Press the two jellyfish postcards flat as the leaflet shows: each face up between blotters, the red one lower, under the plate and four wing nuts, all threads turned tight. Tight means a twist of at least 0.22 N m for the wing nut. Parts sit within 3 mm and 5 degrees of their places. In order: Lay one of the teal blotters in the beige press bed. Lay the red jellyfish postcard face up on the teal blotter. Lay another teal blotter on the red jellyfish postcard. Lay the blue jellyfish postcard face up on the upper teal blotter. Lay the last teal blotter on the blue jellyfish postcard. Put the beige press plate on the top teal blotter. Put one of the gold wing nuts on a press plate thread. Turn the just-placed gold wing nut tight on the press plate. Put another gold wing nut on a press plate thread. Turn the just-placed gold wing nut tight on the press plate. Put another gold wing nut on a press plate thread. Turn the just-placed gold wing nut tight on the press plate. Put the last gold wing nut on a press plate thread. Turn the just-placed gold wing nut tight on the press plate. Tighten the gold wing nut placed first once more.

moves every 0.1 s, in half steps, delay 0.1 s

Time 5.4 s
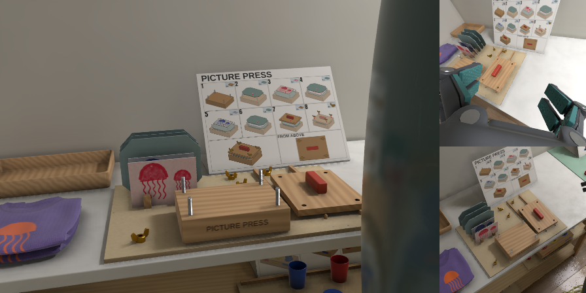C515 R605525454445564554584537540112e732441367

hold
B495500505
B484500517
B470499532
R495496495 B458498545
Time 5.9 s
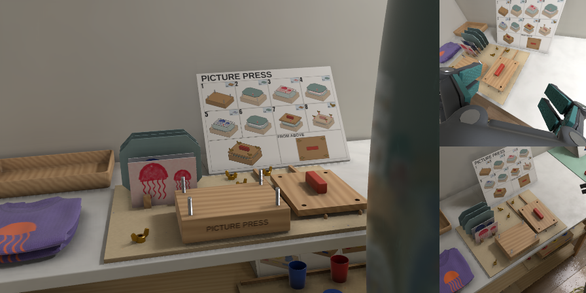C515 R600525451443564552582538543112e731441367

B449498553
R498498498 B445497555
B448497554
B455498545
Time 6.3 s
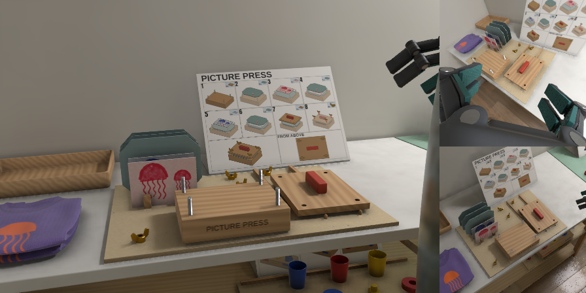C515 R578524431436564542574537556112e721441371

B466499533
B481500518
R501502504
R501504504
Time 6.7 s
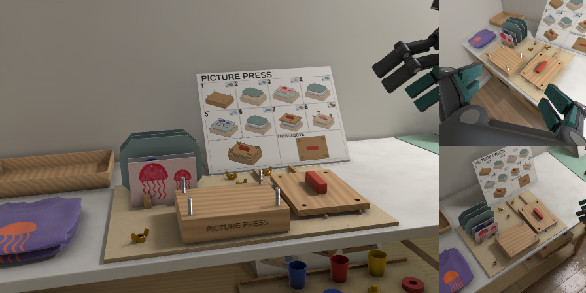C515 R569524419433564537569537562112e715441372

hold
R500498498
hold
hold
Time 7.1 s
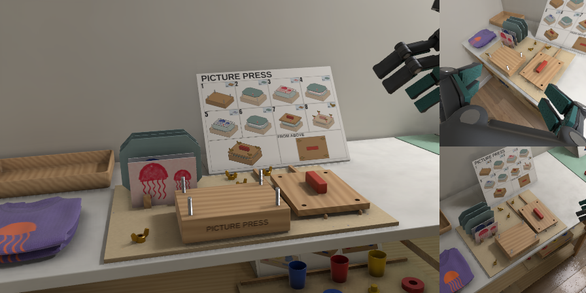C515 R569524420432564536569537562112e716441371

hold
hold
hold
R498476500e506498488
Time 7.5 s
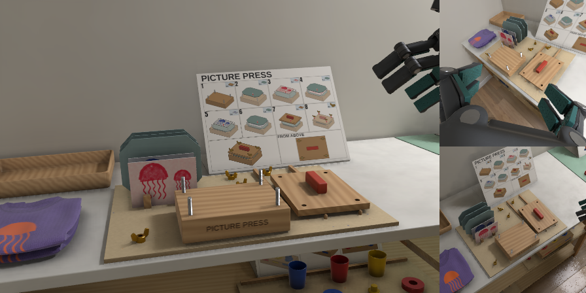C515 R569524420432564536569537562112e716441371

R493454504500498500500e507498486
R470458519503490497500e484494518
R440476542506482492497e444472552
R418500562506478490500e407456570
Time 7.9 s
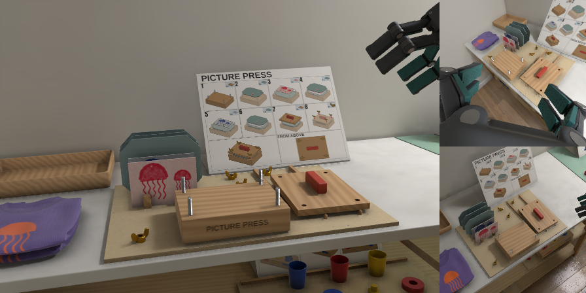C515 R565517423432565534566535566112e715440372

R409514568508474490500e398468581
R408518566510472491478e406500589
R411520568511472493460
R416520564509474494460
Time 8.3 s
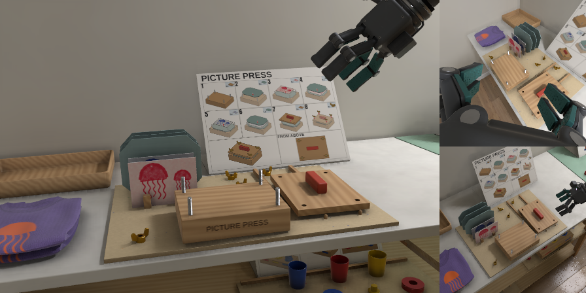C515 R545519437432569524554525580104e694434389

R423518557507476494460
R426514554507478496468
R425516556509476496467
R416520564509474496500
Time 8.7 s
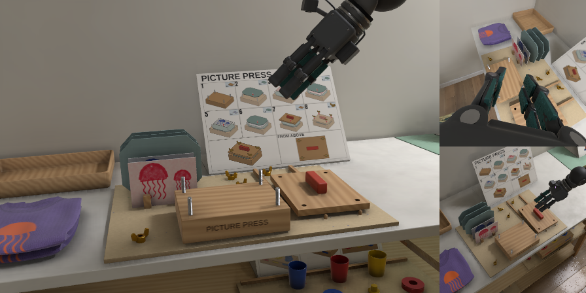C515 R527523450431571515539519590034e679445407

R411522568509472496496
R407522569510472498500
R407520569510472498500
R409520568510472498500
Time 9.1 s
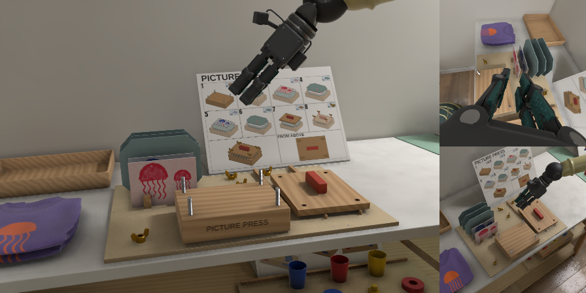C515 R507527465432573504519512598022e661461423

R407522569510470500500
R407522569510470500500
R409522568510472500500e383560527
R414520563510476500500
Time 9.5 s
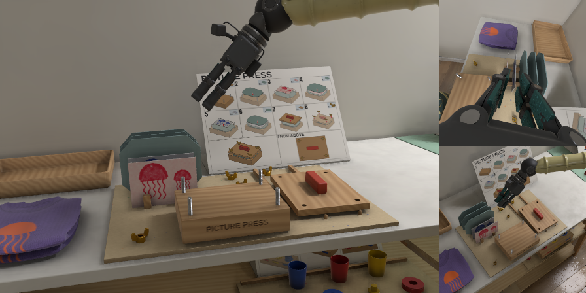C515 R487532480433574493495505600022e638478433

R424520552510478500500
R442526532506486501500
R463530510
R484518500
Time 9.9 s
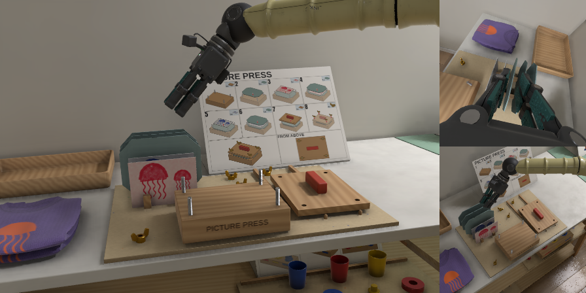C515 R471537489435574486481501598022e614489436

hold
hold
hold
R488512501
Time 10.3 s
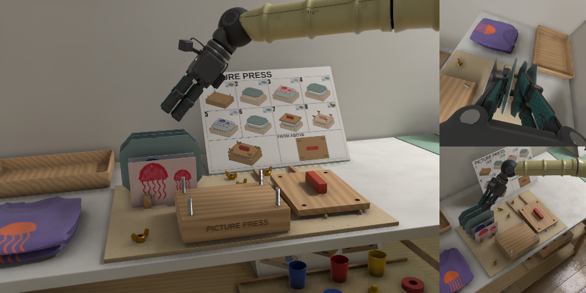C515 R470538489434574487482500598022e612490436

R477524499502500500500
R470534497
R471534498
R473532498
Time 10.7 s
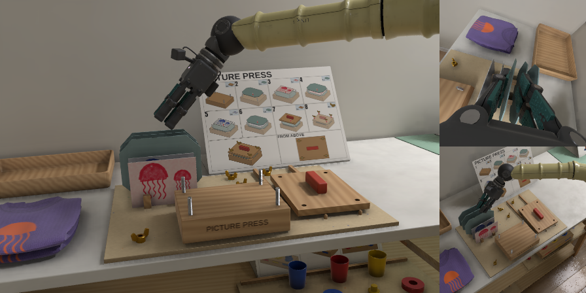C515 R465544489435575488481500598022e608492436

R472530496
R474528496
R478526495
R487516497
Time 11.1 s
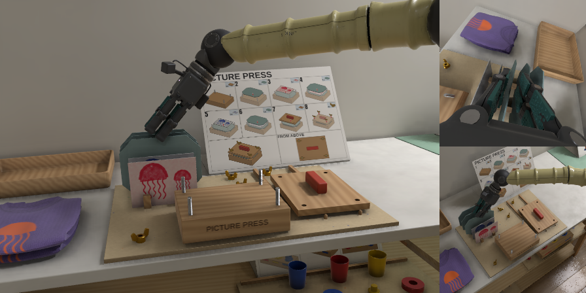C515 R460551488435575488482500598022e602497435

R496502499502498502500
hold
R500498500500500500500
R500500500500500500478
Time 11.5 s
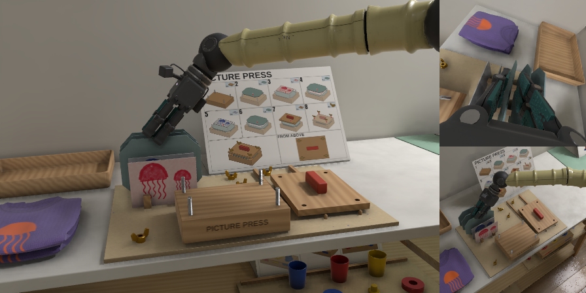C515 R459552488434574488481499598022e601498435

R500500500500500500500
hold
hold
hold
hold
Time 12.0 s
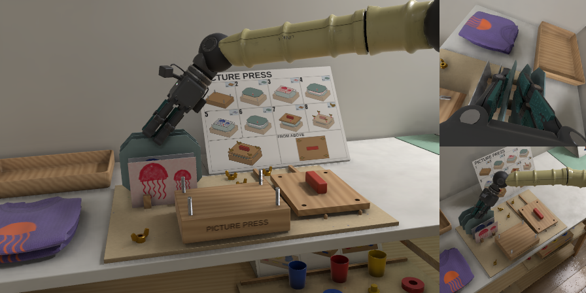C515 R458552488434574488481499598022e601498435

hold
hold
hold
hold
R500476500
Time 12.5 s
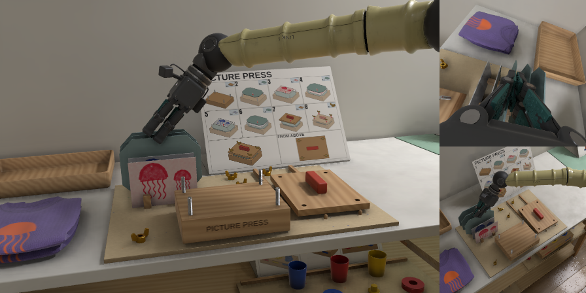C515 R458552488434574488481499598002e601498435

R502448498
R508422488507500503500
R517412474513500503500e547430498
R531408458518498508500e571422498
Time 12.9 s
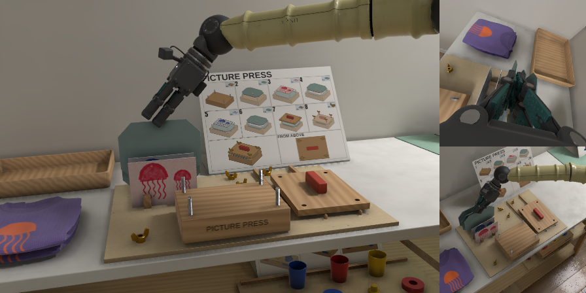C515 R460539486433574491481496598002e603493435

R540412442525498511500
R548418434529498512500
R549426429531498509500
R549444427533498509500
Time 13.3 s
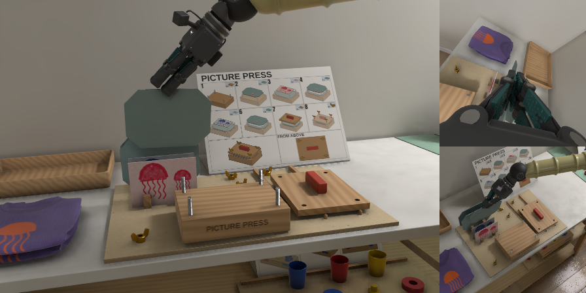C515 R469521473427569505482474595002e622474433

R547460428533498509500
R541476439528500506500
R533496456521500503500
R523508464517500502500
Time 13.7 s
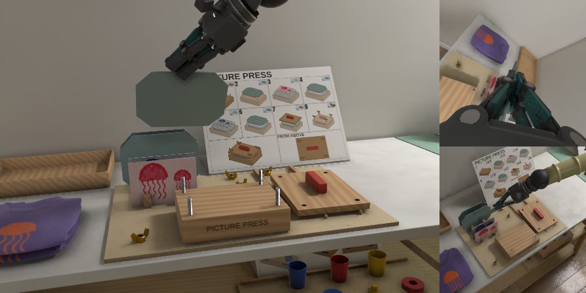C515 R479513459423561520484451586002e637452425

R521512468515500501500
R523510466515500501500e512472483
R524514464516502500500e532518505
R528526463519502502500
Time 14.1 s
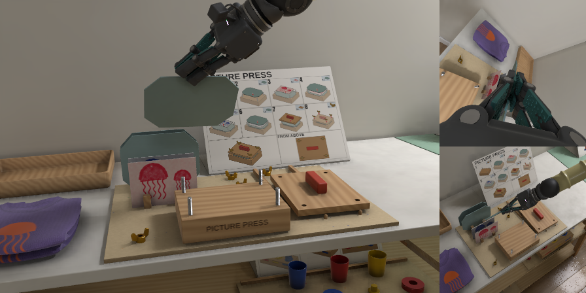C515 R484516451423557527485441579002e640440418

R530536460521502503500
R529538456521502503500
R533556449525502502500
R538574444529502502500
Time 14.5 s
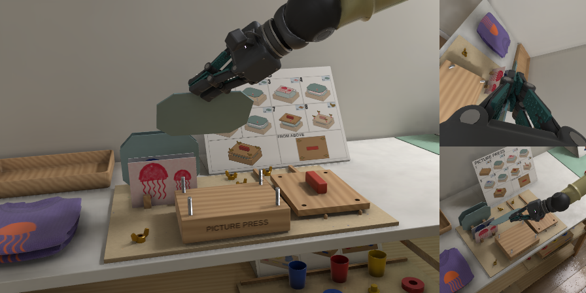C515 R491524442422550538487429569002e650456424

R538582444527502502500
R535578447525502502500e514600524
R524566462518502500500e504580518
R510550481510502500500
